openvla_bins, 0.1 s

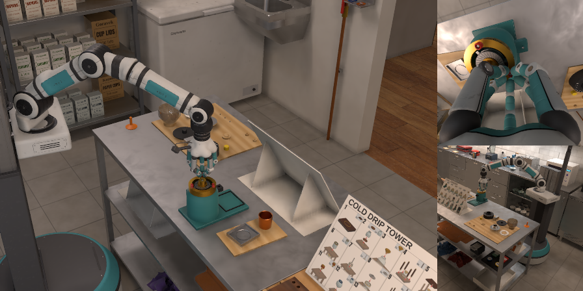R -60 96 2059, -1 84 54, 56 -45 70, 15, tips 0 -16 145, 14 -5 145, 9 13 145, -9 13 145, -15 -4 145. Base. Camera 2146, 1 -84 -54

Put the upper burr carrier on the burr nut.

128 121 127 128 128 128 48 128 124 128 131 127 128 129 131 128 127 130 128 125 128 128 128 128 128
